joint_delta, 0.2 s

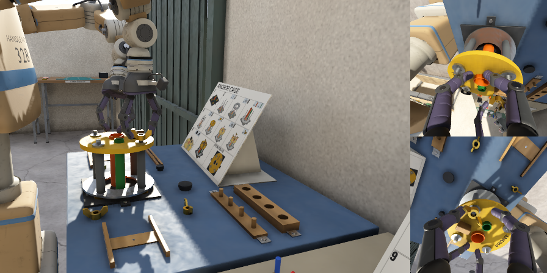R joints 111 2 -107 99 -70 18 -19, 347 -68 176, 0 0 -100, -90 -45 0, 48, tips 0 -33 146, 0 32 146. L joints 103 24 -110 112 -46 19 3, 300 62 161, -22 -42 -88, 97 -3 -23, 18, tips 0 17 146, 0 -18 146. Torso joints 547. Base. Camera 163 -864 367, 40 88 -24, 91 -41 3

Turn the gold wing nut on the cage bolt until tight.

R508545504584504482537501t500499500i500500500 L496498497498499500500509t500509503i500500500 B500500500
